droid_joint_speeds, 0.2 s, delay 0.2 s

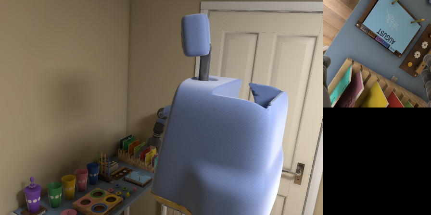R joints 67 75 -93 90 -53 6 70, 668 -625 122, 14 24 -96, 81 53 25, 152, tips 0 -95 175, 15 93 176, -15 95 176. Torso joints 923. Base. Camera -346 992 1034, 48 -84 -26, -86 -51 6

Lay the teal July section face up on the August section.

[-0.11, 0.35, -0.04, 0.28, 0.62, -0.39, -1.10, 0.00, 0.000, 0.000, 0.000, 0.000, 0.000, 0.000, 0.000, 0.000, 0.000, 0.000, 0.000, 0.000, 0.00]
